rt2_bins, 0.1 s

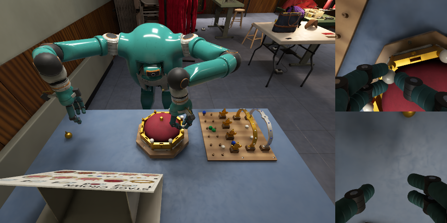R 577 -236 970, -1 -1 -100, -94 -34 1, 40, tips 0 -29 146, 12 28 147, -12 28 147. L 569 202 929, -3 11 -99, 49 -87 -11, 6, tips 0 12 145, 12 -11 146, -12 -11 146. Base. Camera 993 180 1421, -72 -7 -70, -8 100 -2

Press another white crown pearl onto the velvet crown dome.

0 128 128 128 128 128 128 174 128 128 128 128 128 128 128 128 128 128 128 128 128 128 128 255 128 128 128 128 128 128 128 128 128 128 128 128
